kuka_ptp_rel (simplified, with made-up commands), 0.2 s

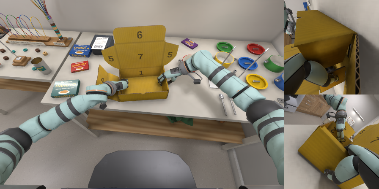R joints 48 39 -39 75 122 -79 -46, 513 -117 27, 0 21 -98, -1 98 21, 13, tips 13 31 102, 17 56 105, 4 57 105. L joints 31 40 -46 111 24 -51 -11, 519 110 32, 77 18 -61, -23 97 1, 0, tips 10 -32 104, 18 -41 105, 3 -43 105. Torso joints 259. Base. Head 0 52. Camera 123 0 551, 53 0 -85, 0 -100 0

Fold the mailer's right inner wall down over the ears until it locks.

R: PTP_REL {A1 0.01, A2 -0.03, A3 0.02, A4 -0.06, A5 0.01, A6 -0.04, A7 -0.02}
R: GRIP(13.6)
R: SET_thumb({thumb_x -0.1, thumb_y -2.3, thumb_z -0.5})
R: SET_index({index_x 0.2, index_y 2.1, index_z -0.3})
R: SET_middle({middle_x 0.0, middle_y 1.8, middle_z -0.2})
